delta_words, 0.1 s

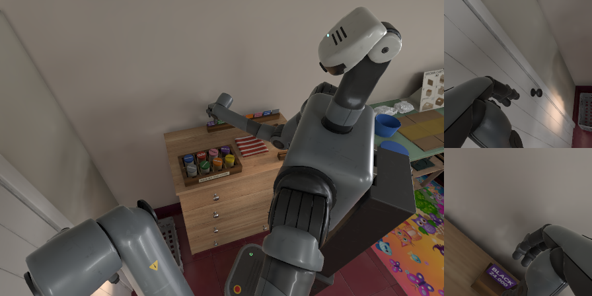R -34 827 1045, -3 100 5, -38 -6 92, 48, tips 17 14 124, 26 79 125, 6 78 125, -13 40 67. L -244 463 139, 0 100 0, 89 0 -45, 96, tips 17 13 122, 29 -106 123, 6 -107 125, -18 -107 121. Base. Camera 920, 2 72 70, 100 -2 0

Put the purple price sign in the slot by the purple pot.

R left 4 down 12 away 1 close 19t500511500i499488500m500489500r500500500 L left 1 B500500500
